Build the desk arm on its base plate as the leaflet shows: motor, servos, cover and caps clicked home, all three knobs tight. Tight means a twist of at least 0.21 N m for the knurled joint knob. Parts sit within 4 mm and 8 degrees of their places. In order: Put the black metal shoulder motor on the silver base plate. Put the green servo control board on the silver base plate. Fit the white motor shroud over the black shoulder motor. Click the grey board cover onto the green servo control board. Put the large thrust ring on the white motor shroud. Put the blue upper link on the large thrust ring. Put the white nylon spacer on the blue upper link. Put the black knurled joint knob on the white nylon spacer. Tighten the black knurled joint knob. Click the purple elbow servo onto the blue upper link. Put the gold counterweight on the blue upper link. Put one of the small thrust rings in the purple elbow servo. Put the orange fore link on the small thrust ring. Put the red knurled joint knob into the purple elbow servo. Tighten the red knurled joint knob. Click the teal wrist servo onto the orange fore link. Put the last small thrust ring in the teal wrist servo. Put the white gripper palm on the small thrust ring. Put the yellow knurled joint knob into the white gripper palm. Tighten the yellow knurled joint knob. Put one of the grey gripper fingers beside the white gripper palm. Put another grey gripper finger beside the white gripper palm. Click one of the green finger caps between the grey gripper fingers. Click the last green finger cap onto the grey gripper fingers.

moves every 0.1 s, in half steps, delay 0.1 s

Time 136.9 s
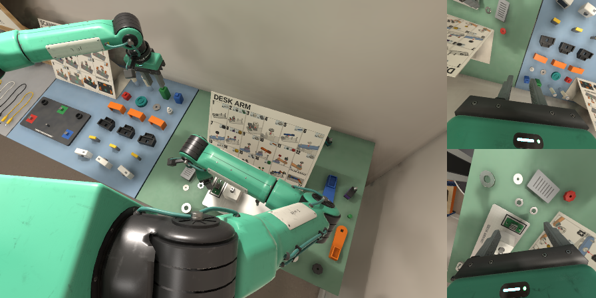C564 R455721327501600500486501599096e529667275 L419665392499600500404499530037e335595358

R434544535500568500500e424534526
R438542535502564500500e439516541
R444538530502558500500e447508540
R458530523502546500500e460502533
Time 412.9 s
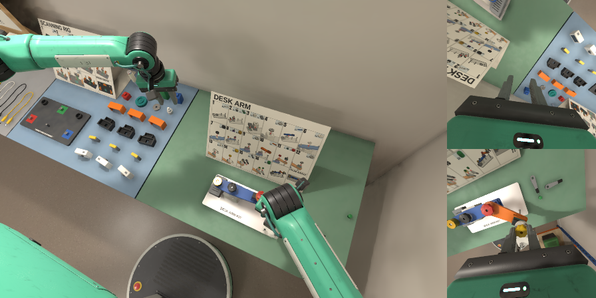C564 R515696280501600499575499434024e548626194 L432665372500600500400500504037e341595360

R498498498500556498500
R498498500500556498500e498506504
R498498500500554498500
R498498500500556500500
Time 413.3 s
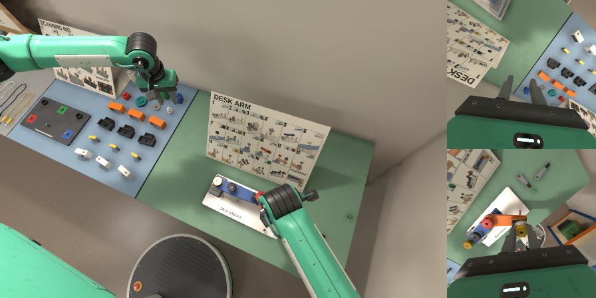C564 R515696280501600499544499410024e547627194 L432665372500600500400500504037e341595360

R498498500500556500500
R498498498500556500500
R498498498500556500500
R498498500500556498500
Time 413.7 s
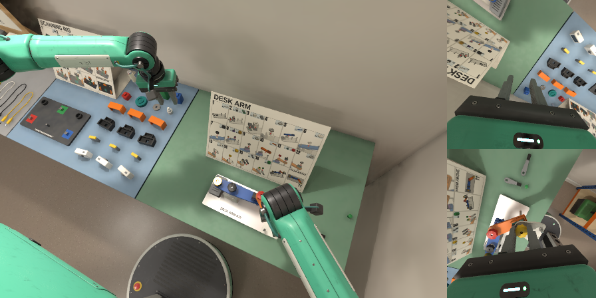C564 R515696280501600499506499400025e546629193 L432665372500600500400500504037e341595360

R498496500500558498500
R496498500502558500500
R496498500502556500505
R496498500500556500500
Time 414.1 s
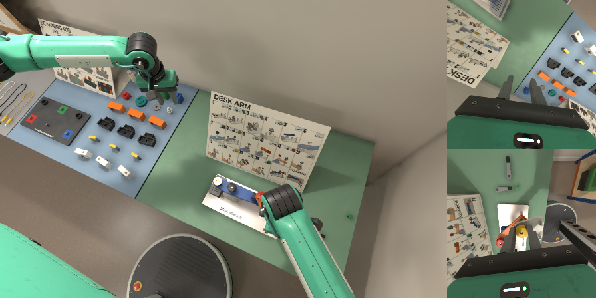C564 R515696279501600499466500406026e545631192 L433665372500600500400500504037e341595360

R496498500500552500500
R498498500500534500500
hold
R498498498500502500505
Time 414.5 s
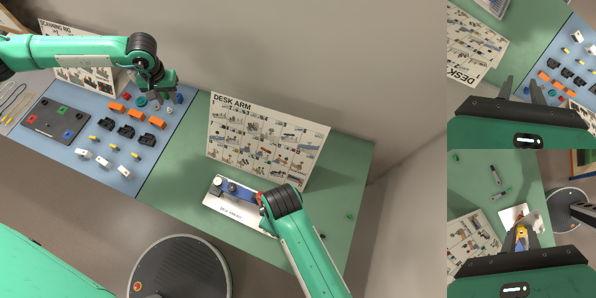C564 R515696280501600499443500418024e543633192 L432665372500600500400500504037e341595360

hold
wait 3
R498498498500498500515
R498498498500498500512
hold
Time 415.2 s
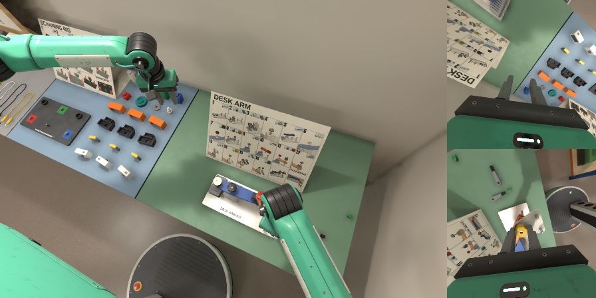C564 R515696280501600499444500417039e544633192 L432665372500600500400500504037e341595360

hold
R498498500500478498500
R498498500500436500500
R498496498500404500500
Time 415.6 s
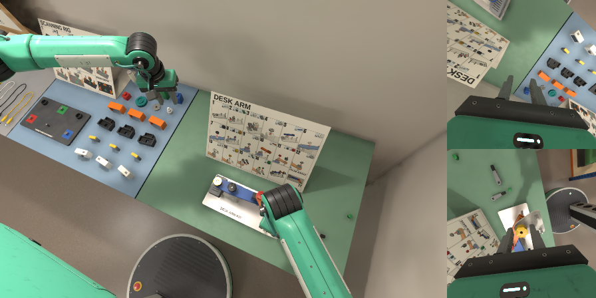C564 R515696280501600499454500411036e544632192 L432665372500600500400500504037e341595360

R498498498500392500500
R496498498500390500500
R498498498500392500500
R498496498500392500500
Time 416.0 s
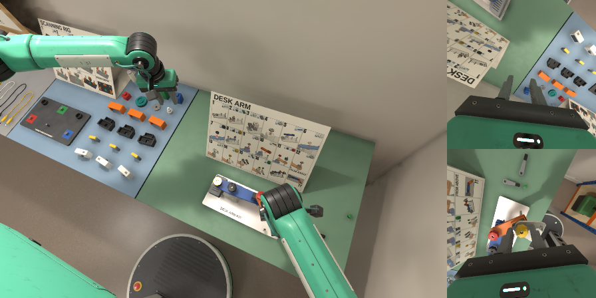C564 R515696280501600499529499404036e546628193 L432665372500600500400500504037e341595360

R498498500500392500500
R496498498500392500500
R498498498500394502500
R498496498500394502500e509482511
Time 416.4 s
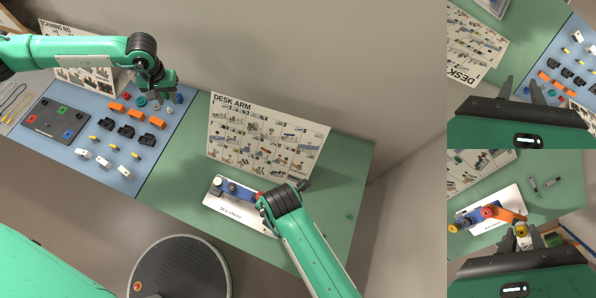C564 R515696280501600499588498453036e548624194 L432665372500600500400500504037e341595360

R498498498500392500500
R498498500500416500500
R498498500500456500500
hold
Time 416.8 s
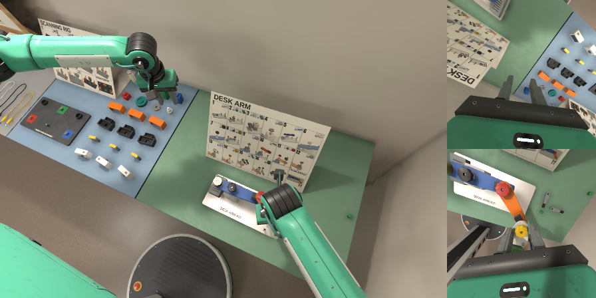C564 R515696280501600499599499517036e549622196 L432665372500600500400500504037e341595360

hold
hold
R496498496500506500500
R496498496500510500496
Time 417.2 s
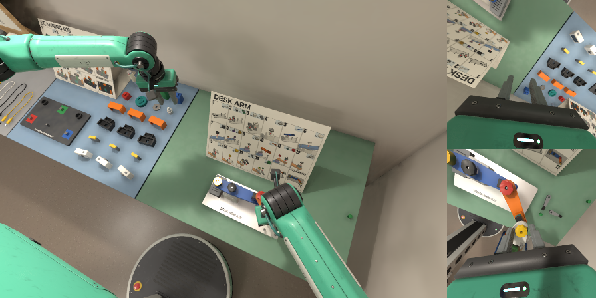C564 R515696280501600499598499519036e549622195 L432665372500600500400500504037e341595360

hold
R498498498500502500496
hold
R498498498500500500496
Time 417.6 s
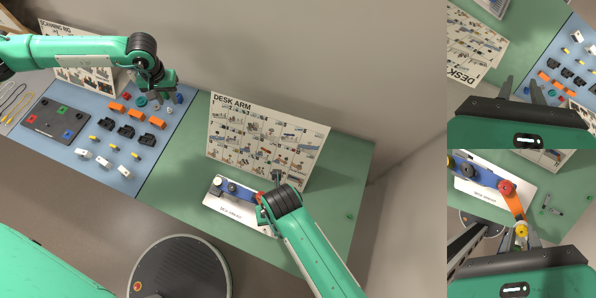C564 R515696279501600499599499515028e549622195 L432665372500600500400500504037e341595360

hold
R498498498500500500496
hold
R498498498500504500496
R498498498500522500500
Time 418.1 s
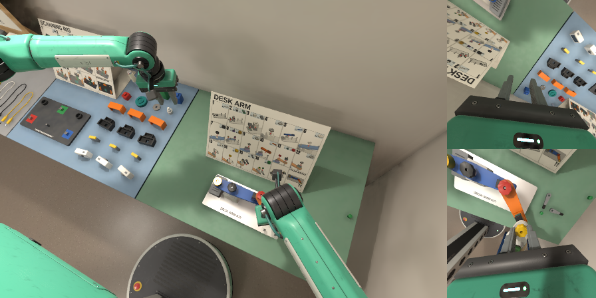C564 R515696279500600499599500514024e549622195 L432665372500600500400500504037e341595360

R498498500500544500500
R498498498500496500500
hold
hold
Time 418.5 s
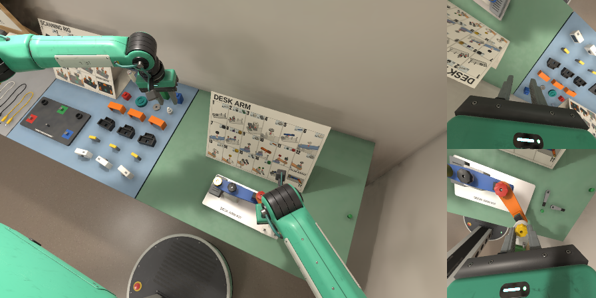C564 R515696279500600499599500511024e549622195 L432665372500600500400500504037e341595360

hold
hold
R498498500500510500490
R498498500500516500500
R498498500500514500500
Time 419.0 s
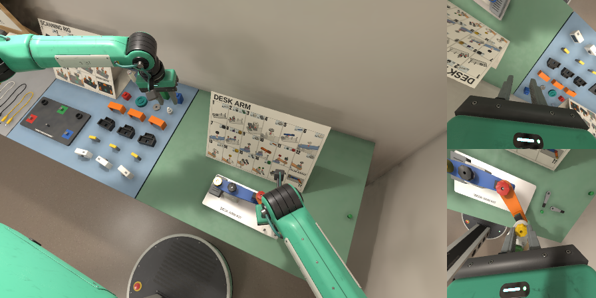C564 R515696279500600499600500506023e549622195 L432665372500600500400500504037e341595360

hold
hold
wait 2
R494498496
R492498495
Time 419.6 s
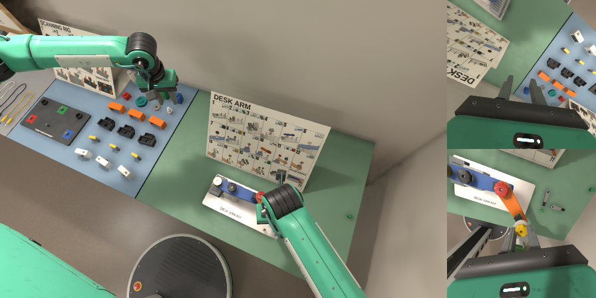C564 R515696279500600499600500504023e549622195 L432665372500600500400500504037e341595360

R494498494500500500500
hold
hold
R494498496500502500500
R492498495500504500500
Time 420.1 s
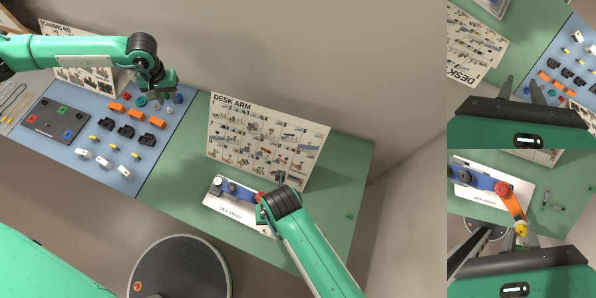C564 R515696279501600499600499503023e549622194 L433665372500600500400500504037e341595360

hold
hold
hold
R496498496500502500500
R494498496500504500500
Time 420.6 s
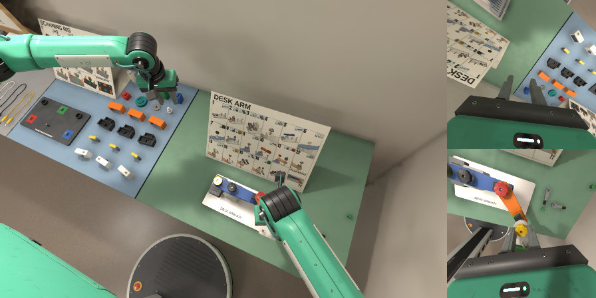C564 R514696278501600499600499501023e549622194 L433665372500600500400500504037e341595360

hold
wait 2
R496496498
R496494498
R498494498500500500500
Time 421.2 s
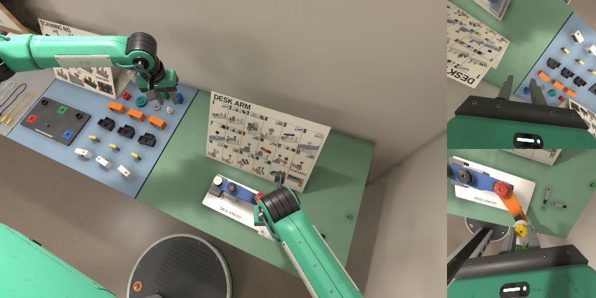C564 R514695278501600499600499500023e549622194 L433665372500600500400500504037e341595360

hold
hold
R496498498
hold
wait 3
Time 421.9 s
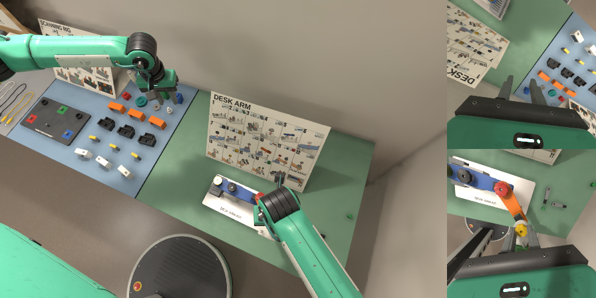C564 R513696278501600499600499500023e549622194 L433665372500600500400500504037e341595360

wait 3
R498498500500500500515
R498498500500500500510
hold
hold
